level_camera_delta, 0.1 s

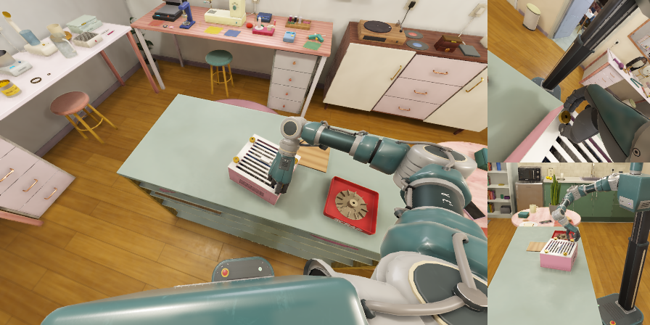R 138 605 280, -2 100 1, -29 0 -96, 32, tips 15 23 124, 24 70 125, 6 70 125, -10 40 66, -21 39 59. Base. Head -5 58. Camera 739, 0 85 53, 100 0 0

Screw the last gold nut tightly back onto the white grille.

R502502500501446498492t500505500i500496500m500496500r500500500l501500499 B500500500 E501499
